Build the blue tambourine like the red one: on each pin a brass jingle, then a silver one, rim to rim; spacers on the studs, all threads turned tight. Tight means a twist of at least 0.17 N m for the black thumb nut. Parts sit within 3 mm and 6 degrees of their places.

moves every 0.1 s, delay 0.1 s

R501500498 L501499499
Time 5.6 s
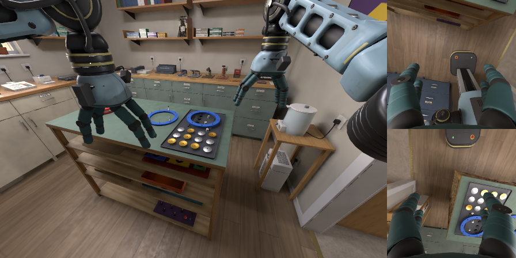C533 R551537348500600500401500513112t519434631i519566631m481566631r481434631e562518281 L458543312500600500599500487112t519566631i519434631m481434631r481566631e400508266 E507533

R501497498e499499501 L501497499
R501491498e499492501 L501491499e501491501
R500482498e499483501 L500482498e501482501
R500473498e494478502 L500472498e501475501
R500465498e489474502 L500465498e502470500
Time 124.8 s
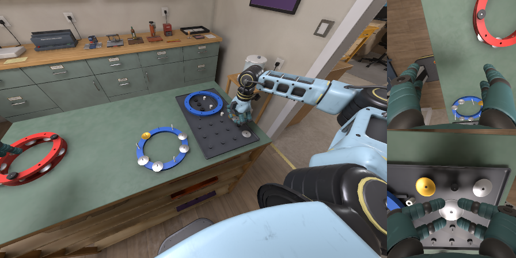C549 R546611361500600500541500409017t519483609i519517608m481517608r481483608e600548308 L380575282500600500477500597112t519566631i519434631m481434631r481566631e376538207 E474549

R420495485500490500500t500502499i500496498m500497499r500503499
R418498485500490501500t500503499r500504498
R418499485499490501500i500495498m500496499
R417500485499489501500e437486532
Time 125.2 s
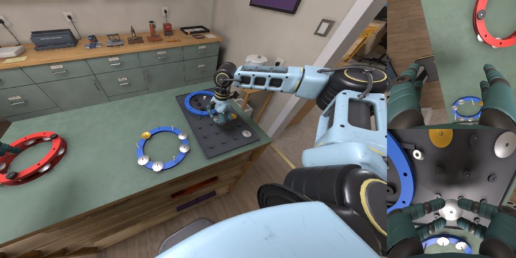C549 R521609357501600500551500414017t519484609i519517609m481516608r481484608e586542319 L380575282500600500477500597112t519566631i519434631m481434631r481566631e377538207 E474549

R417500484500489501500m500496498r500504498e433488528
R416500485500489501500t500503498e431491523
R416500485500490501500e428496518
R416500485500490502500e425500513
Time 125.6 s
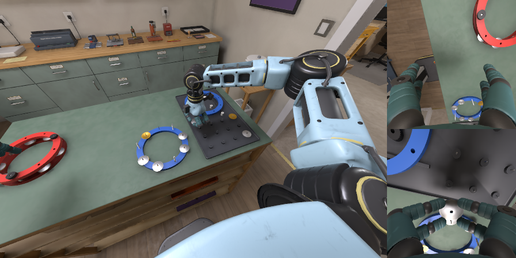C549 R499609354501600500560499420017t519484609i519517609m481516608r481484608e571539325 L380575281500600500477500597112t519566631i519434631m481434631r481566631e377538207 E474549

R417500484500490502500e424503507
R417500484500489502500e423507501
R417500485500489502500e421509494
R417503485500490502500
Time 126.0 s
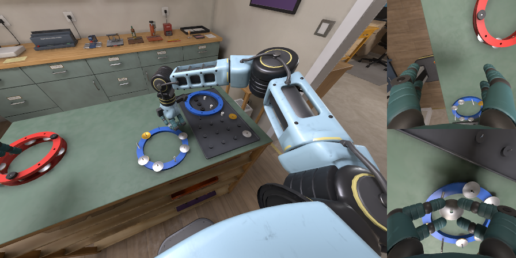C549 R470609350501600499569499428017t519484609i519517609m481516608r481484608e542540329 L380575281500600500477500597112t519566631i519434631m481434631r481566631e377538207 E474549

R418508485501490501500
R431515487501491501500
R452520490501492502500
R474519494
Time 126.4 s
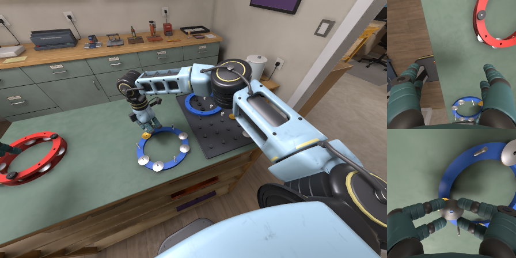C549 R449612346501600500575499434017t519484609i519517609m481516608r481484608e523544324 L380575281500600500477500597112t519566631i519434631m481434631r481566631e377538207 E474549

R490513497
R497507499
Rt500502499i500496498m500497499r500503499
hold
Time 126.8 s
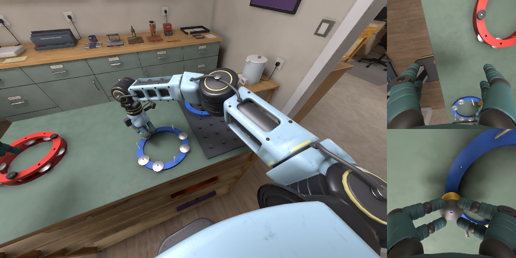C549 R444616345500600500577500437017t519484609i519517609m481516608r481484608e516548321 L380575281500600500477500597112t519566631i519434631m481434631r481566631e377538207 E474549

hold
hold
hold
R503499500
R504499500
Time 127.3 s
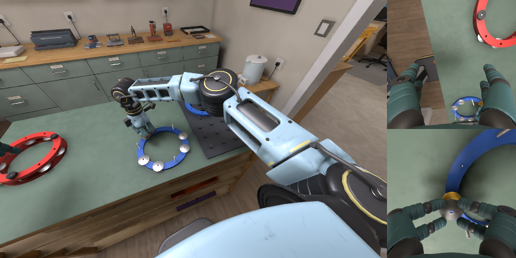C549 R444616346500600500577500437017t519484609i519517609m481516609r481484609e517548321 L380575281500600500477500597112t519566631i519434631m481434631r481566631e377538207 E474549

hold
R503500500
hold
hold
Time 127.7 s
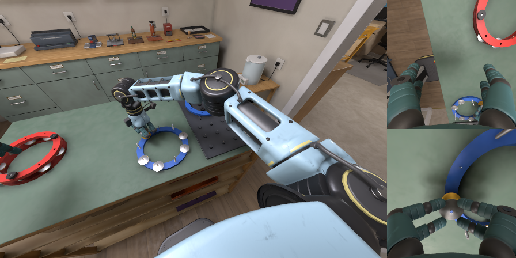C549 R445616346500600500577500437017t519484609i519517609m481516609r481484609e517548322 L380575281500600500477500597112t519566631i519434631m481434631r481566631e377538207 E474549

hold
R502499500
R502500501
R502503501
R502505500
R502507499
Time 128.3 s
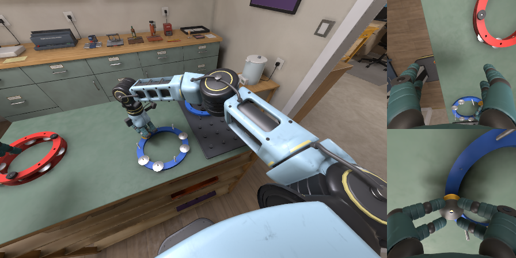C549 R445617346500600500577500437017t519484609i519517609m481516609r481484609e517548322 L380575281500600500477500597112t519566631i519434631m481434631r481566631e377538207 E474549

R502507499
R502507499
R501507499
R501507500
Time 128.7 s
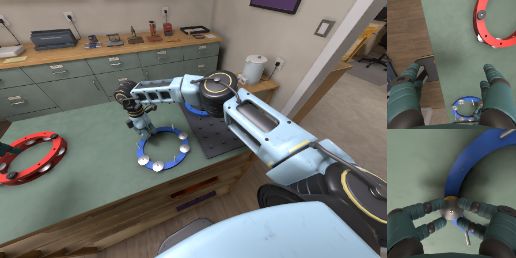C549 R445620346500600500577500437017t519484609i519517609m481516609r481484609e517550322 L380575281500600500477500597112t519566631i519434631m481434631r481566631e377538207 E474549

R501507500
R502506500
R502504499
hold
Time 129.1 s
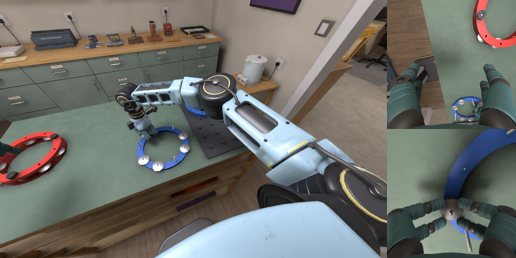C549 R445622346500600500577500437017t519484609i519517609m481516609r481484609e516551321 L380575281500600500477500597112t519566631i519434631m481434631r481566631e377538207 E474549

hold
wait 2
R501498499t500499500i500499499m500500499r500500499
R501496499t500495501i500505501m500505501r500495501
R501493499t500491501i500509501m500509501r500491501
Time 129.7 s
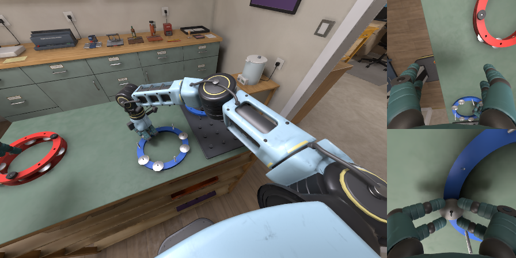C549 R445622346500600500577500437017t519483609i519517609m481516608r481484609e517551321 L380575281500600500477500597112t519566631i519434631m481434631r481566631e377538207 E474549

R502488499i500510501m500510502r500491502
R502483500
R502476500i500503500
R506471501m500501500r500499500
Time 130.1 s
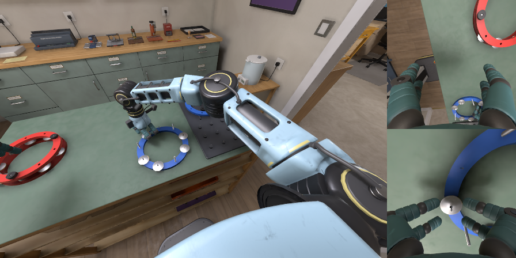C549 R445617346499600500577501437035t519475610i519526610m481526610r481475610e517548322 L380575281500600500477500597112t519566631i519434631m481434631r481566631e377538207 E474549

R526473507500501499500
R551479514500503499500
R572487520500505500500
R583493524499506500500
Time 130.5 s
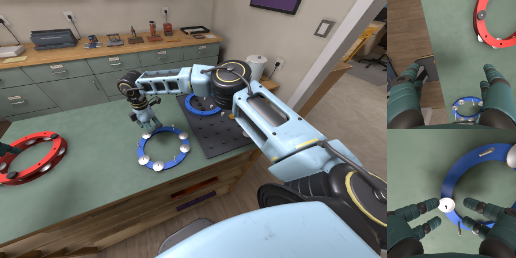C549 R456610350500600501576501435035t519475610i519526610m481526610r481474610e529543326 L380575282500600500477500597112t519566631i519434631m481434631r481566631e377538207 E474549

R587497525499506500500
R588499524499506499500e574493506
R587500524499506499500
R587500524499505499500
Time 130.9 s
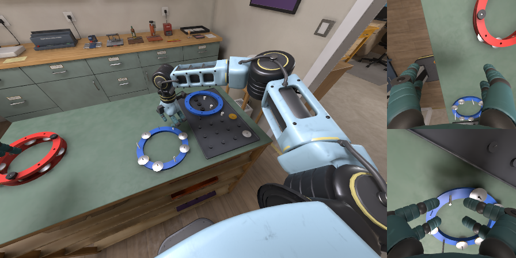C549 R479609356499600501572501431035t519475610i519526610m481526610r481474610e547541329 L380575281500600500477500597112t519566631i519434631m481434631r481566631e377538207 E474549

R588500525499505499500
R588501525500506499500
R589501525500506499500
R588501524500506499500
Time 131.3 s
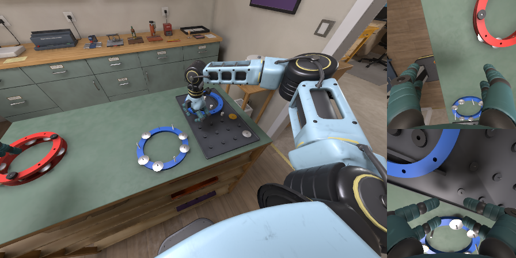C549 R506610364499600500568501427035t519475610i519526610m481526610r481474610e569541326 L380575281500600500477500597112t519566631i519434631m481434631r481566631e377538207 E474549

R588500524500506499500e550508477
R588501525500506499500e543507477
R587505525500506499500
R583511523500505499500
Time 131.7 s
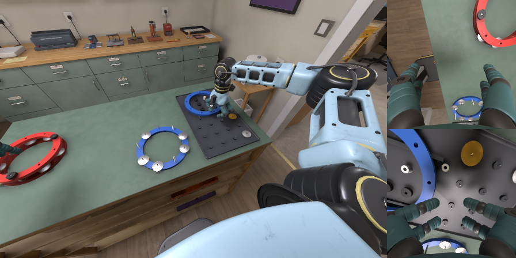C549 R536610373499600500562501422035t519475610i519526610m481526610r481474610e589544318 L380575281500600500477500597112t519566631i519434631m481434631r481566631e376538207 E474549

R565520518500505499500
R543525511
R523521505
hold
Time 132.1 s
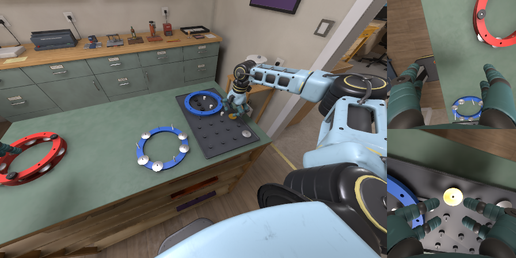C549 R551616377500600500559500419035t519475610i519526610m481526610r481474610e593547314 L380575282500600500477500597112t519566631i519434631m481434631r481566631e376538207 E474549

hold
hold
R501500499
hold
hold
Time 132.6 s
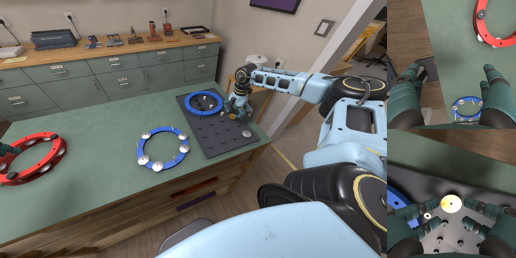C549 R553618377500600500559500419035t519475610i519526610m481526610r481474610e594548314 L380575282500600500477500597112t519566631i519434631m481434631r481566631e376538207 E474549

hold
R499499499
R498499499
hold
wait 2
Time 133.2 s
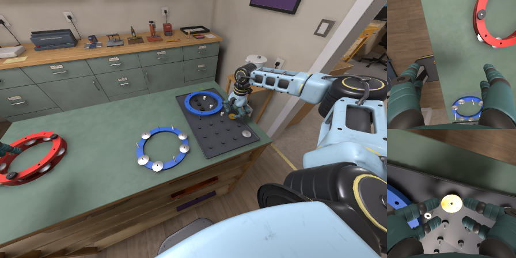C549 R553618377500600500559500419035t519475610i519526610m481526610r481474610e594548314 L380575282500600500477500597112t519566631i519434631m481434631r481566631e376538207 E474549

hold
R500507498
R501513498
R501518498
R501517499
